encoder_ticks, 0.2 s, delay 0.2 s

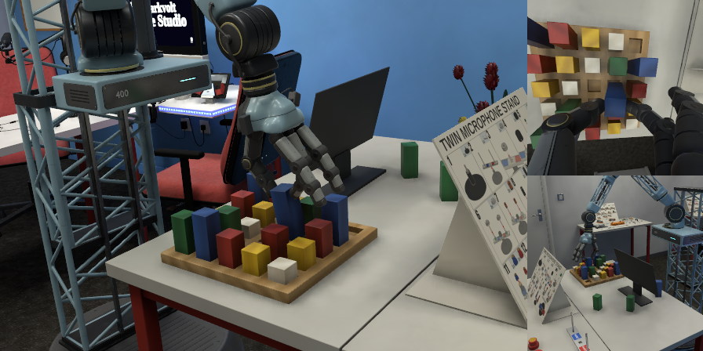R joints 28 40 20 109 -12 29 -6, 705 -99 942, 11 10 -99, 99 6 11, 29, tips 0 -27 175, 30 97 176, 0 25 178, -30 99 175. Torso joints 569. Camera 1394 -863 1302, -66 68 -31, 73 67 -7
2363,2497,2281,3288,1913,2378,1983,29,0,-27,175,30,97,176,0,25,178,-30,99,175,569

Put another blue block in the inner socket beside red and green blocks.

2365,2508,2282,3287,1911,2374,1976,15,0,-6,167,30,95,177,0,-9,162,-30,94,177,569
